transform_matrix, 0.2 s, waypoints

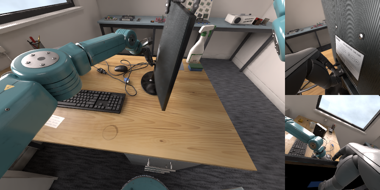R 633 -176 386, -15 19 -97, 67 74 4, 49, tips 15 3 125, 15 91 125, 6 43 74. L 729 -114 142, -8 -48 -87, -97 22 -3, 8, tips 16 -30 125, 15 -61 126, 7 -45 65. Base. Camera 221 -7 441, 65 -7 -75, -10 -99 0
right matrix: -0.726 0.670 -0.151 0.633 0.645 0.741 0.188 -0.176 0.238 0.039 -0.971 0.386; gripper: 0.049; thumb: 0.015 0.003 0.125; index: 0.015 0.091 0.125; middle: 0.006 0.043 0.074
left matrix: -0.211 -0.974 -0.084 0.729 -0.847 0.225 -0.483 -0.114 0.489 -0.031 -0.872 0.142; gripper: 0.008; thumb: 0.016 -0.030 0.125; index: 0.015 -0.061 0.126; middle: 0.007 -0.045 0.065
base: 0.000 0.000 0.000

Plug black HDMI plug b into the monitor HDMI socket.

right matrix: -0.717 0.670 -0.193 0.633 0.648 0.742 0.170 -0.178 0.257 -0.003 -0.966 0.369; thumb: 0.016 0.003 0.124
left matrix: -0.210 -0.974 -0.085 0.731 -0.847 0.224 -0.482 -0.116 0.489 -0.029 -0.872 0.140; gripper: 0.000; thumb: 0.017 -0.037 0.123; index: 0.016 -0.054 0.124; middle: 0.007 -0.045 0.064
